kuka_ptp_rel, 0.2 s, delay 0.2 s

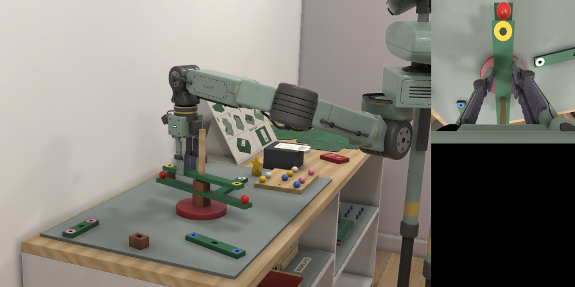R joints -48 108 87 92 72 93 -8, 755 4 122, -1 1 -100, -61 -79 0, 29. Torso joints 609. Base. Camera 542 1618 585, 8 -97 -24, -100 -9 2

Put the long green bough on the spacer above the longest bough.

PTP_REL {A1 -0.08, A2 -0.09, A3 0.05, A4 0.00, A5 0.09, A6 -0.09, A7 0.09}
GRIP(40.4)
